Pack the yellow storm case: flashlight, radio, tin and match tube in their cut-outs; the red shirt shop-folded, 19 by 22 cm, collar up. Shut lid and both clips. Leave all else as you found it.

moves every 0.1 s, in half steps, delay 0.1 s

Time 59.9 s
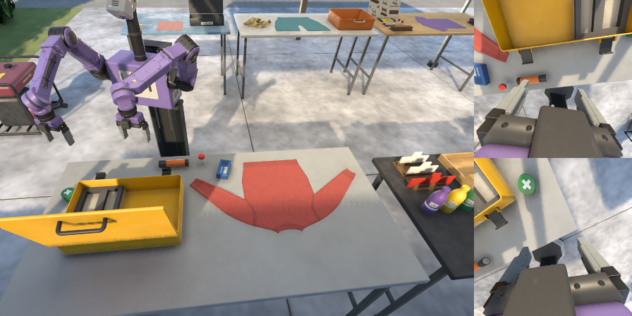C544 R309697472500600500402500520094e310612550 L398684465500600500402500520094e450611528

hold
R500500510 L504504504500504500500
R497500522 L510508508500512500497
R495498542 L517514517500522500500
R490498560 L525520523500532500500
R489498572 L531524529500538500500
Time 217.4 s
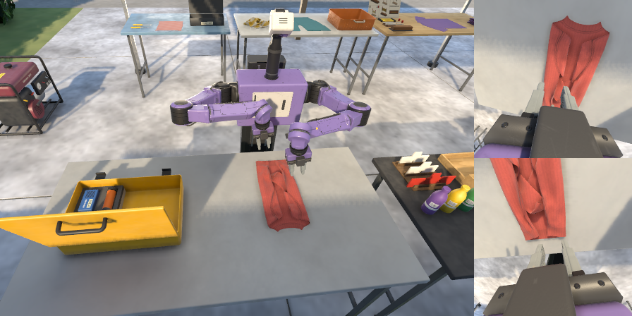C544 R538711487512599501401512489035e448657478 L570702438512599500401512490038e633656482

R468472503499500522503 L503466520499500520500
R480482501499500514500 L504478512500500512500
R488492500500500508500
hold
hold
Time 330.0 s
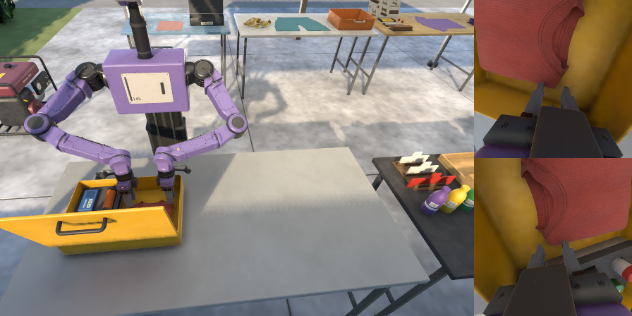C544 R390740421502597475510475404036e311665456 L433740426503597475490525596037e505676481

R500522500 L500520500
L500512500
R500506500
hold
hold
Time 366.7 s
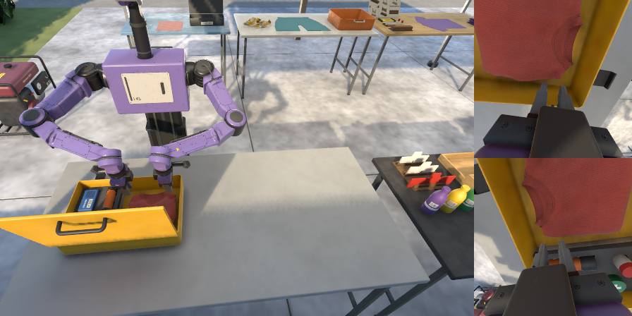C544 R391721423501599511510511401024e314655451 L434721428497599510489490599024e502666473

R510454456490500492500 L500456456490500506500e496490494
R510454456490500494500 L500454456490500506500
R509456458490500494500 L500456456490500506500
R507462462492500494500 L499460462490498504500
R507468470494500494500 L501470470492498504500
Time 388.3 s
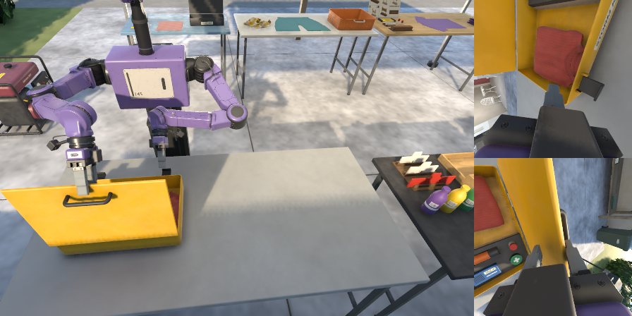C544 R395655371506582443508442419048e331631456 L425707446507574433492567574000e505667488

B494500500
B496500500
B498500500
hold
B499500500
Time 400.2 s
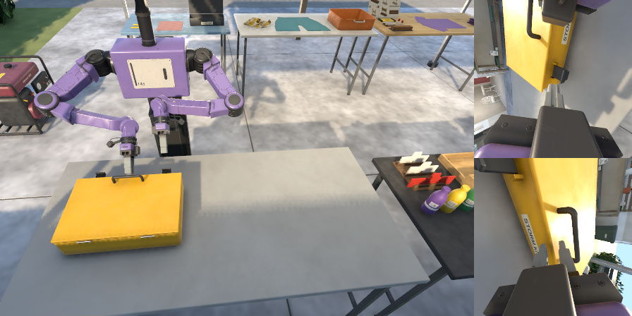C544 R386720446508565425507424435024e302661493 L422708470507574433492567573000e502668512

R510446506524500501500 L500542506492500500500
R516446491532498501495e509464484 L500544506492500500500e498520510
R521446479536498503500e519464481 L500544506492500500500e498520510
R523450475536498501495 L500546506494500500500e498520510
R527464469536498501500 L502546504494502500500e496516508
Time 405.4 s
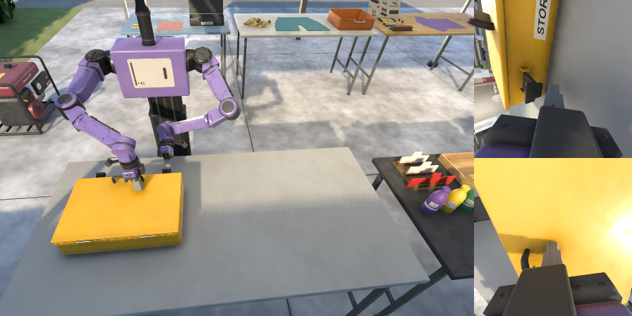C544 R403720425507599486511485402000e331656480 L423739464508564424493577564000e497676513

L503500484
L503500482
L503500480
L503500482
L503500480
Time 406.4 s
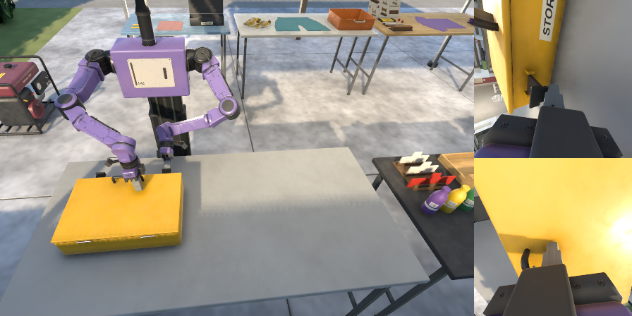C544 R403720425507599486511485402000e331656480 L423738461508564424493577564000e497674512

L502488494504500500500
R502524498 L502488492
L500488492504500500500
L502488492504500500500
L502488490508500502500
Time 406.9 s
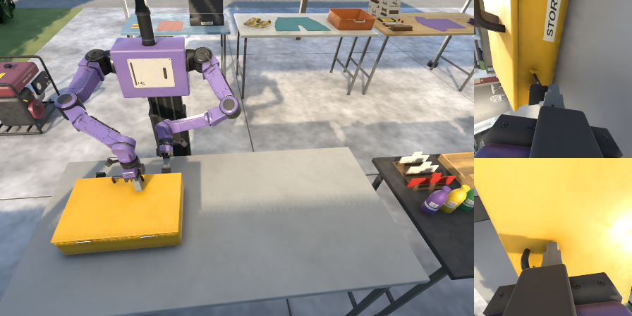C544 R403720425507599486511485402000e331656480 L423735462508566426493575566000e498673512

L502488492512500502500
L500490492514500502500
L500490496516500501500
L500490496516500501500e504492498
L500490496516500503500
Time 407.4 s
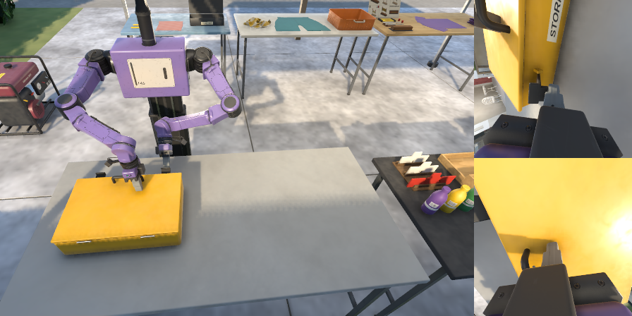C544 R403720425507599486511485402000e331656480 L423732461507572431492569572000e499670511

L500492494516500503500
L500492494516500503500
L500492492516500501500
L500492492516500501500
L500492492516500503500
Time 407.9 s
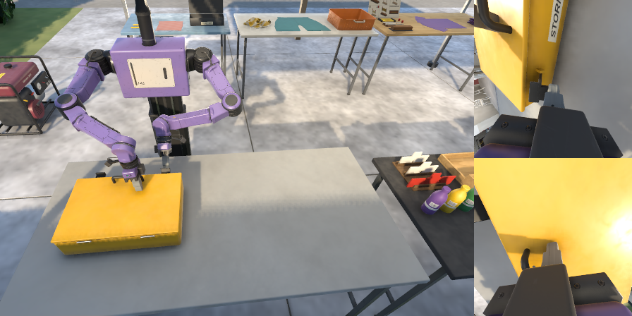C544 R403720425507599486511485402000e331656480 L423730461507580440491560579000e500668510

L500492492516500503500
L502492492516500503500
L502492490516500501500
L502492490516500501500
L502492490516500503500
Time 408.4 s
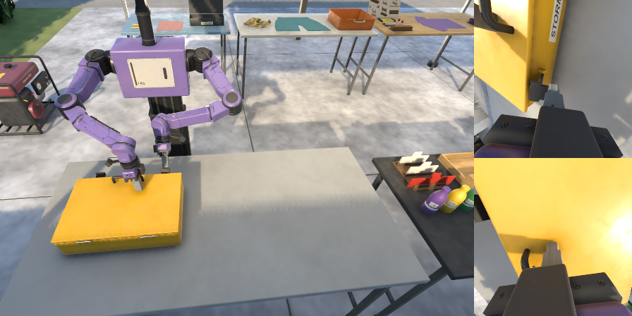C544 R403720425507599486511485402000e331656480 L423727460506586449490551586000e500665509

L502494490516500503500e500494498
L502494490516500503500e498496498
L502494488516500501500
L502494488516500501500
L500494488516500501500
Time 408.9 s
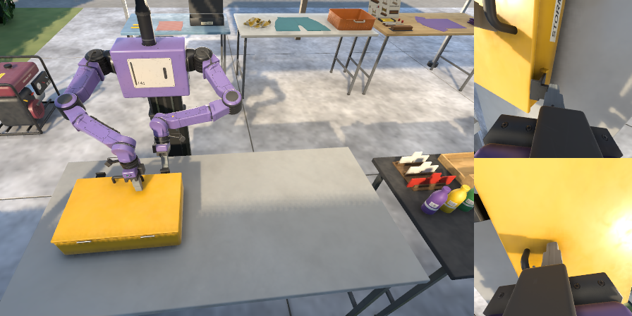C544 R403720425507599486511485402000e331656480 L424725459504591459490541591000e500663508

L500496488518500503500
L500496488518500503500
L502496488518500503500
L502496488516500503500
L502496488512500502500
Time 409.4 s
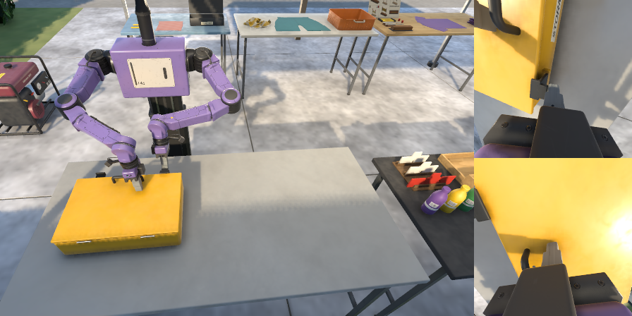C544 R403720425507599486511485402000e331656480 L424724458503596471489529595000e498660506

L502496486508500500500
L502496486504500500500
L503496484
L501500486
L503500484
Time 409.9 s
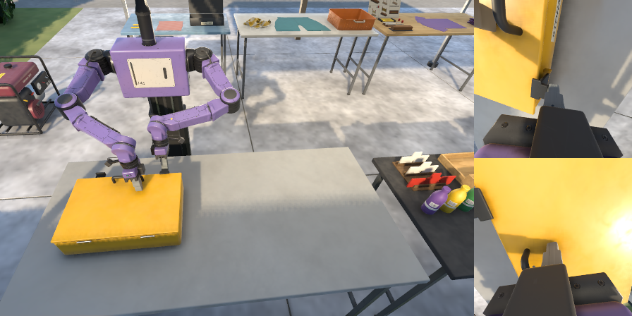C544 R403720425507599486511485402000e332656480 L424723457503597476489524597000e497659505

L503500482
L503500480
L503500478
L503500476e498506500
R502526498 L503500474
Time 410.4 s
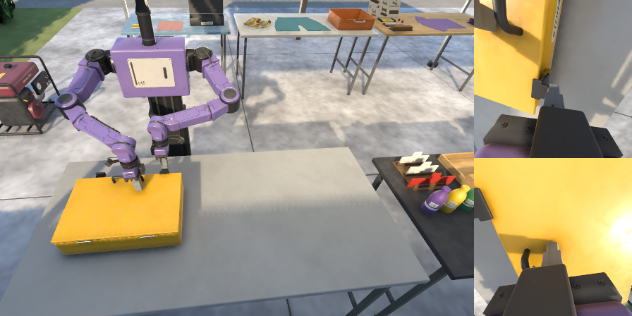C544 R403720425507599485511485402000e332656480 L424723457502597477489523597000e497659505

L500504492500500500500
L500502492498500500500
hold
hold
hold
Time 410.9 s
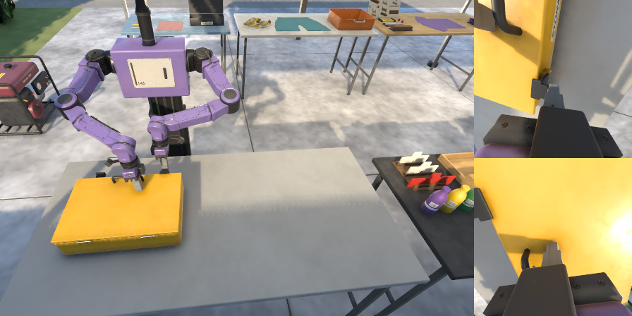C544 R403720425507599485511485402000e331656480 L424723457502597478490523597000e497660505

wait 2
R504526498e500490500 L500500488496500500500
Re504466494
Re512440488
Re514430491
Re520428493
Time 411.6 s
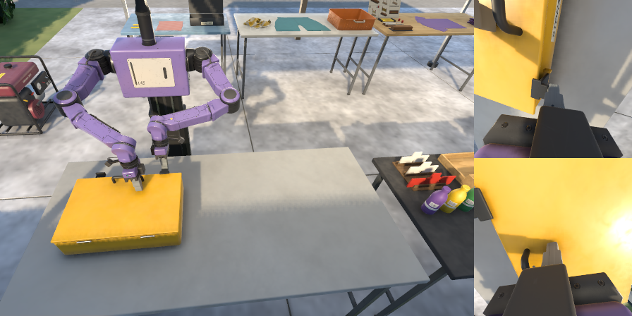C544 R403720425507599485511485402000e332650479 L424723457503597476490524597000e497660505

Re528430495 Le500500500
Re534434499
Re542438502
Re546440506
Re552446508
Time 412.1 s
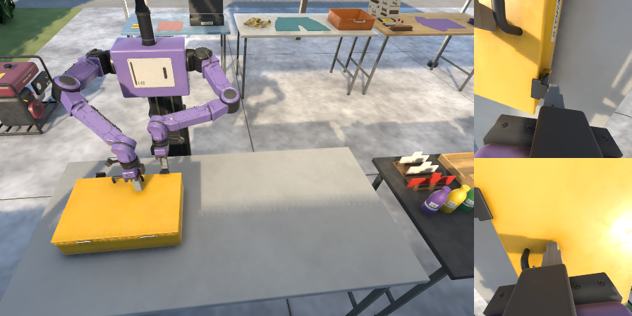C544 R403720425507599485511485402000e338634478 L424723457503597476490524597000e497660505

Re554450512
Re558458514
Re563462516
Re561468518
Re561476518
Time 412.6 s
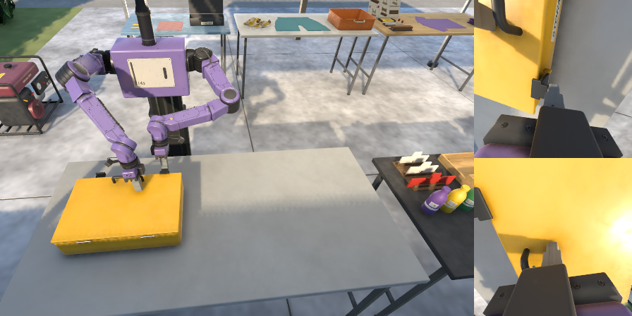C544 R403720425507599486511485402000e349621481 L424723457503597476490524597000e497660505

R504526500e559484518
Re557488520
Re559494520
R504518500e547494518 L500498492
R502500500 L500492500
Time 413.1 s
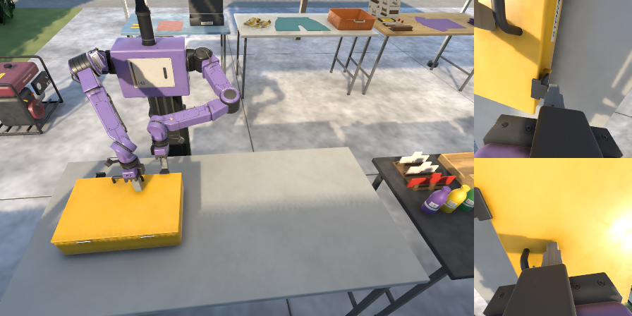C544 R403720425507599486511485402000e361615486 L424723457503597476490524597000e497660505

R500478502500500496500 L500484506
R498450504 L500472510496500500500
R492428506496500496500 L500460508
R486426511494500498500 L498454504496500502500
R471442517492500498500 L498454498500500502500
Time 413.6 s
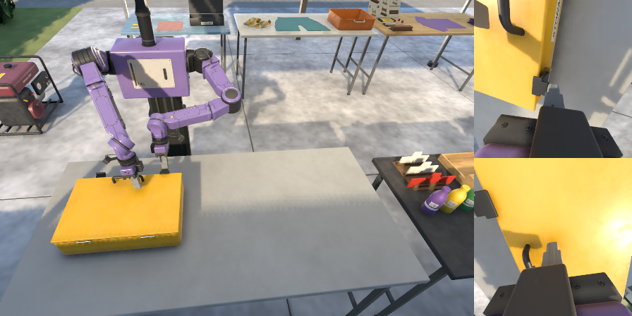C544 R403716424509599486510485402000e363608489 L424721457503597476489524596000e499657505

R453464520490500500500 L498454490
R437484528488500500500 L499456484502500502500
R429492531486500499500 L497460482502500502500e494488494
R427494535484500499500 L493466478502500504500e492492494
R425494535484500501500 L487474472504502504500
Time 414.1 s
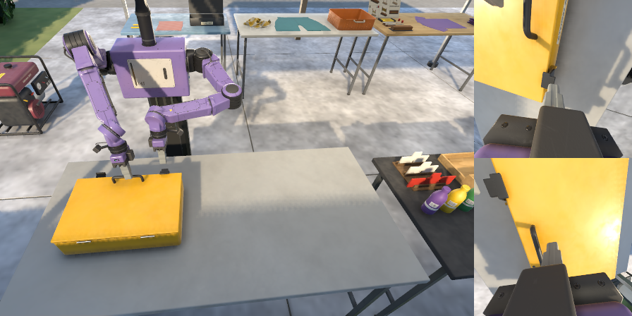C544 R394706429510597479510478403000e357596496 L423711456501597476489524596000e499652504

R427494535484500501500 L485478461504502506500
R427496533484502501500 L482482457
R427496533484502501500 L482482457502500506500
R427498535484502501500 L479484459502500506500
R433506540482500501500 L479486459502502506500e470506487
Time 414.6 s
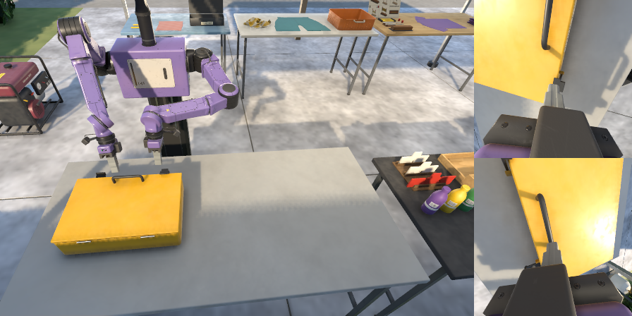C544 R379705436509594467510466406000e353587503 L421706449498598478489522597000e495651502

R440518544482500501500 L475492461502502506500
R448530546480502501500 L471500461
R450536546480502499500e540508505 L471502461502500504500
R452536548478502499500e542516498 L469504461502500504500
R450536548478502499500e529522485 L469502463500500506500
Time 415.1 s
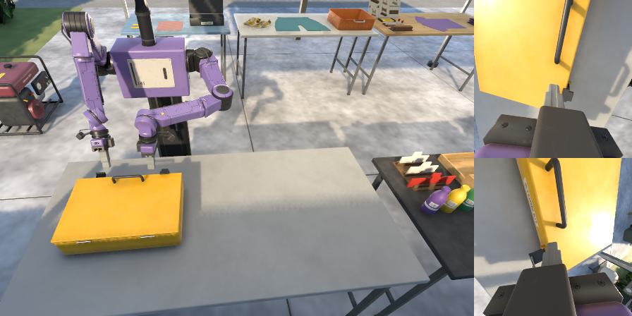C544 R365709446509588453509453412000e358584507 L415704440494598480489519598000e487651499

R450536550478502501500e513528472 L467502463500500506500
R450536550478502501500e495534460 L467502463
R452538548478502501500e484542451 L467504463502502504500
R456542542478502499500e476554441 L467504463502502504500
R463550535480500499500e486572435 L469508465
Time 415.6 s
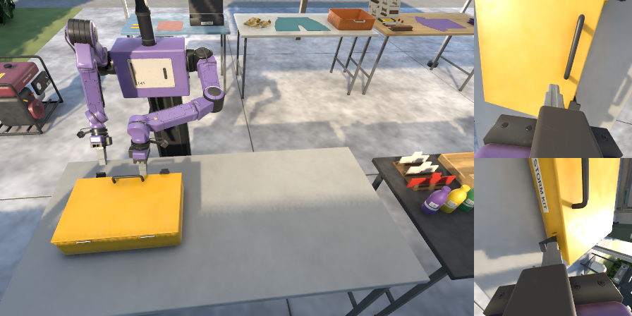C544 R355716455508580441508440420000e359590501 L409704433491598481489518598000e478652496

R475562521480500499500e502592432 L473516469500500504500
R484570511482500499500 L477526477500500504500
R492576506482500497500e502614438 L483536481
R494576500484500497500e486608445 L485540485500500504500
R494572492486502498500e482600457 L484544487502500502500
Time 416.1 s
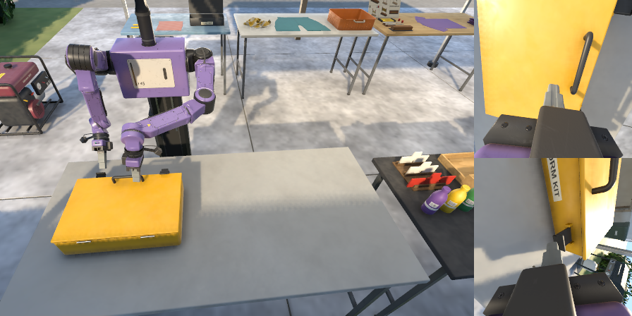C544 R349729461509570429508429430000e359609488 L403708426488598482489516598000e469654495

R495564480490502500500e489580472 L482542489
R499548472 L486534490
R503530472498500500500 L490524494500500502500
R503514482 L496514498
hold
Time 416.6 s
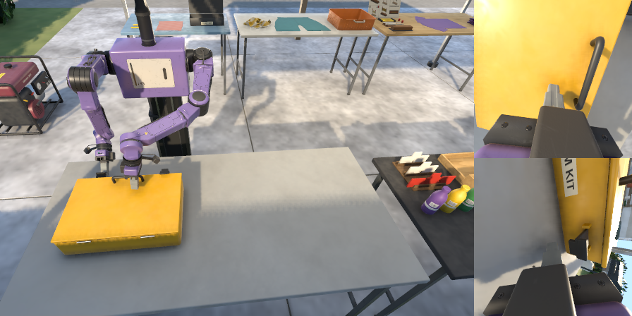C544 R348742457509565424507424435000e356625482 L399716423487598483489515598000e463657495

R500500498
hold
hold
L500502500
L500506500
L498508500
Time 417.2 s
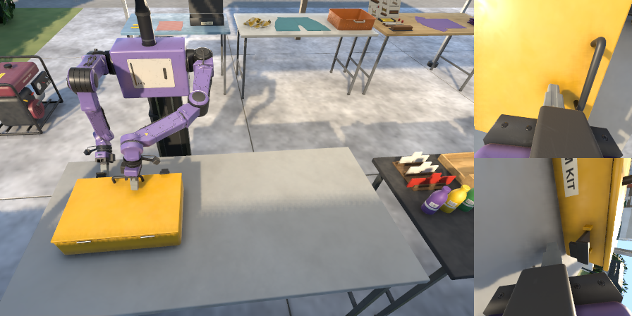C544 R348742456509565425507424435000e356625482 L399717423486598483489515598000e462657495

L498510500
L496512500
L498512500502500500500
L498512502
L498512502
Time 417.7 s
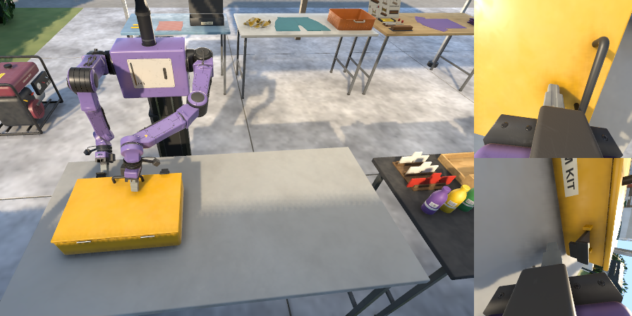C544 R348742456509565425507424435000e356625482 L399719423486598483489515598000e461658495

L496512502
L496514502
L500500500
hold
hold
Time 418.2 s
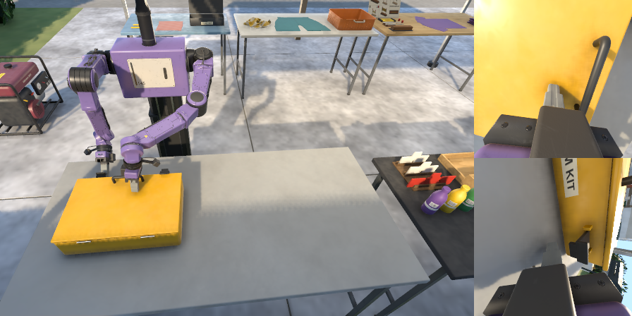C544 R348742456509565425507424435000e356625481 L399720423486598484489515598000e460658495

hold
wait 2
L498502500
L498508500
L498512500
L496516498
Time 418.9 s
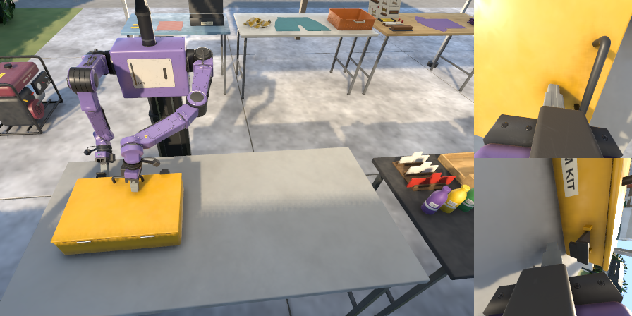C544 R348742456509565425507424435000e356625482 L399720423486598484489514598000e461658495

hold
L496518498
hold
L496520498
hold
hold
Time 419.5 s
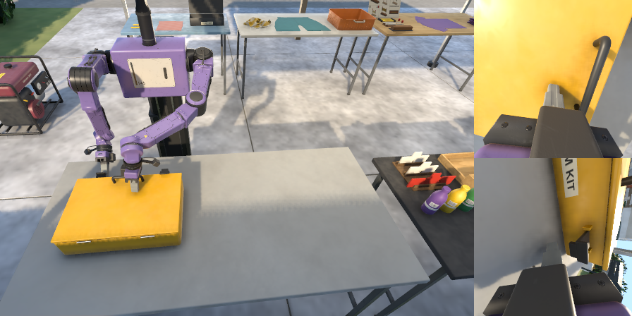C544 R349742456509565424507424435000e356625481 L399720423487598484489515598000e460658495

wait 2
R498502494
R498500490
R499496486
R497496484500502500500
R497496484498502502500
R497496484
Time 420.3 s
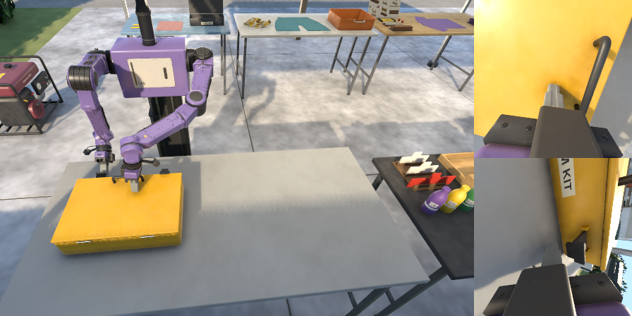C544 R348741455509565424507424436000e356624482 L399720423487598484489515598000e460658495

R499494484
R501494484
R501494484
R500492488502500500500
R498490494
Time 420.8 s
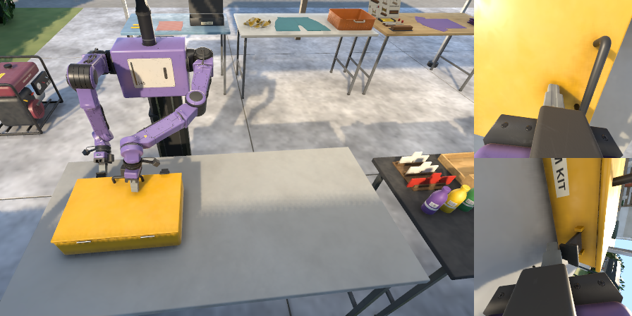C544 R348740452508564424507423436000e356623482 L399720423487598484489515598000e460658495

R498490500
R498490500502500500500
R498490498504500500500 L496522498
R498488498
R498488498504500500500
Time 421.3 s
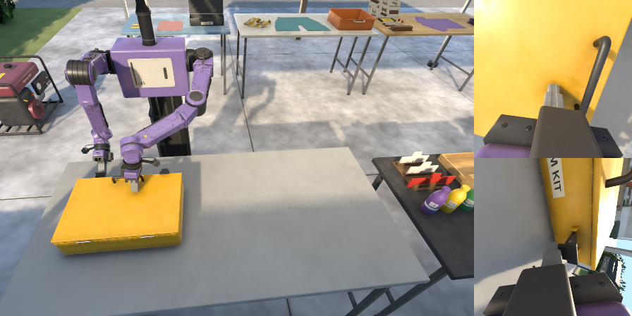C544 R348737453508565424507424435000e356619483 L399720423487598484489515598000e460658495

R498488496504500500500
R498490496508500500500
R500490496512500500500
R500492496514500501500
R500492496516500501500
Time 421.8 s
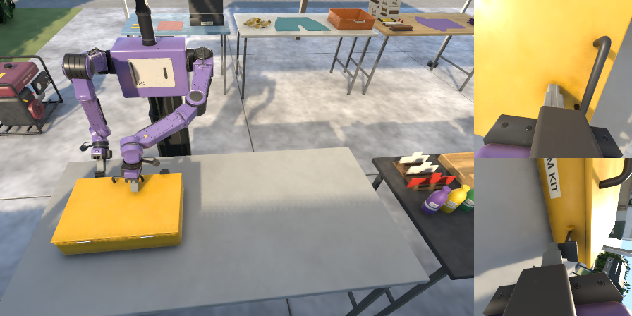C544 R348734453508568427507427432000e354614485 L399720423487598483489515598000e460658495

R498492494516500501500
R498490494516500501500
R498490494516500503500
R498492494516500503500
R498492494516500503500
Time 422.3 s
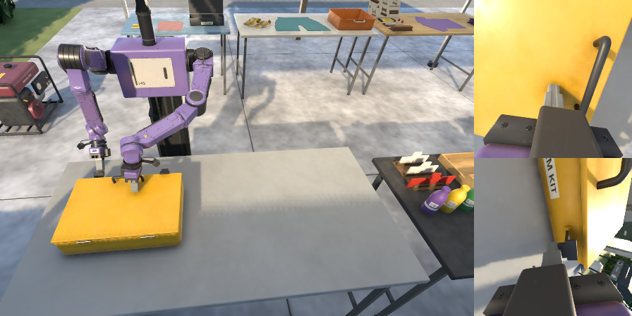C544 R348731453507577436508436424000e352606487 L399720423487598483489515598000e460658495

R500492492516500501500
R500492490516500501500
R500492490516500501500
R498492490516500501500
R498494490516500503500
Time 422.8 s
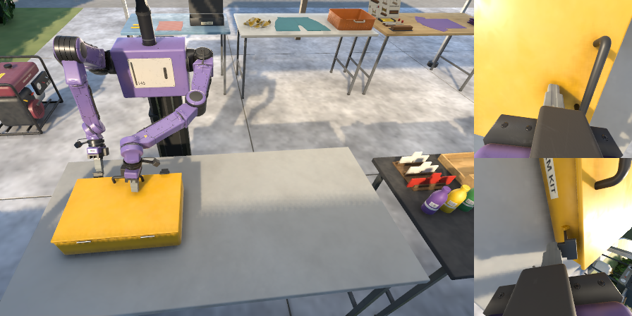C544 R348729452506583445509445417000e349600490 L399720423487598483489515598000e460658495

R498494490516500503500
R500494490516500503500
R500494490516500501500
R500494490516500501500
R500494490516500501500
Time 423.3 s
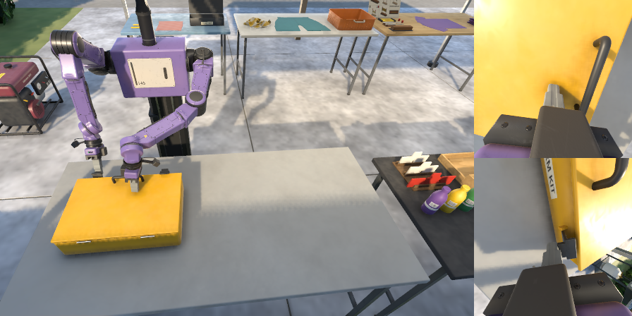C544 R348727451505589455510455411000e347596493 L399720423487598484489515598000e460658495

R500494488516500503500
R500494488518500503500
R498496488518500503500
R498494488518500501500
R498496488518500501500
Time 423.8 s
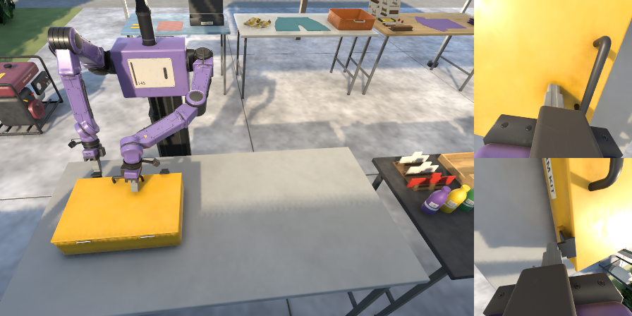C544 R349725450503594466510466407000e345594495 L399720423487598484489515598000e460658495

R500496488516500501500
R500498488514500501500
R500498488
R501498486
R501498486502500500500
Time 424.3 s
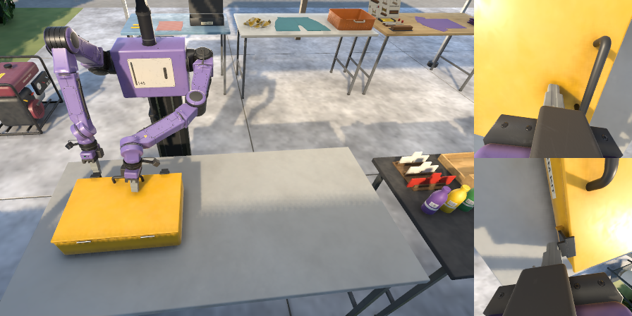C544 R349724449503597476511476404000e343594495 L399720423487598484489515598000e460658495

R501498484
R501498482
R501498480
R501500478
R501500476
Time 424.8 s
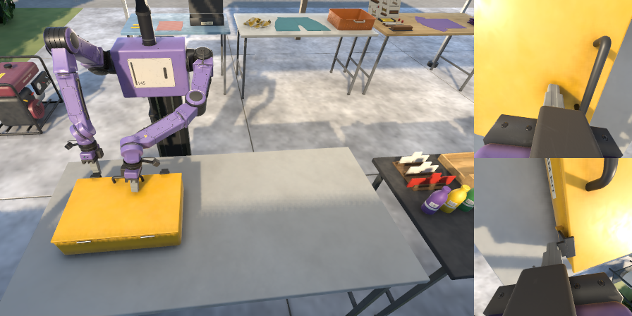C544 R349724449503597478511478403000e343594494 L399720423487598483489515598000e460658495

R501500474
R501500474 L494524498
R500504492500500500500
R500502492498500500500
hold
